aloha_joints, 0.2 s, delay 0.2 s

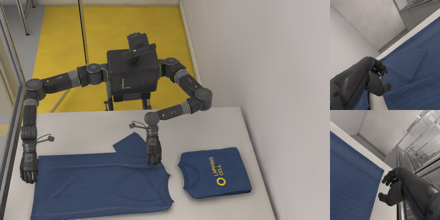R joints 104 78 -89 78 84 -45 8, 601 -556 892, 22 -2 -98, 97 -9 22, 30, tips 15 24 124, 21 69 125, 4 69 125, -13 70 122, -28 72 109. L joints 109 23 -95 101 48 -75 82, 598 8 899, 23 -2 -97, -97 9 -23, 30, tips 15 -24 124, 21 -69 125, 4 -69 125, -13 -70 121, -28 -72 109. Torso joints 167. Base. Camera 1558 -227 2465, -62 19 -76, 20 98 8
[1.905, 0.394, -1.655, 1.769, 0.831, -1.306, 1.423, 0.32, 0.015, -0.024, 0.124, 0.021, -0.069, 0.125, 0.004, -0.069, 0.125, -0.013, -0.070, 0.121, -0.028, -0.072, 0.109, 1.808, 1.357, -1.548, 1.367, 1.459, -0.782, 0.139, 0.31, 0.015, 0.024, 0.124, 0.021, 0.069, 0.125, 0.004, 0.069, 0.125, -0.013, 0.070, 0.122, -0.028, 0.072, 0.109, 0.167, 0.000, 0.000, 0.000]

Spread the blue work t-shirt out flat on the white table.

[1.940, 0.360, -1.619, 2.004, 0.968, -1.505, 1.586, 0.32, 0.015, -0.024, 0.124, 0.021, -0.069, 0.125, 0.004, -0.069, 0.125, -0.013, -0.070, 0.121, -0.027, -0.072, 0.109, 1.832, 1.505, -1.546, 1.561, 1.447, -0.916, 0.186, 0.31, 0.015, 0.024, 0.124, 0.021, 0.069, 0.125, 0.004, 0.069, 0.125, -0.013, 0.070, 0.122, -0.027, 0.072, 0.109, 0.167, 0.000, 0.000, 0.000]
